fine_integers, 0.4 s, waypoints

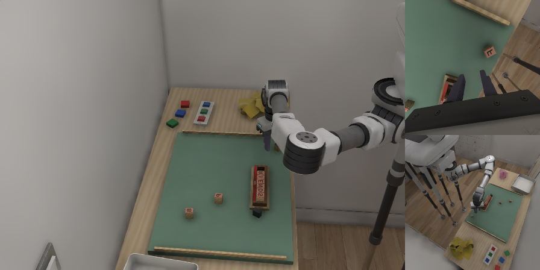R 565 -119 936, -1 0 -100, -84 -54 0, 35. Base. Camera 633 1140 1980, 11 -77 -62, -99 -11 -4
56484,-11903,93605,27589,-14995,-113,3474,0,0,0

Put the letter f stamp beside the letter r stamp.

54409,-17656,92081,29573,-10622,-128,3474,-3,-5,0
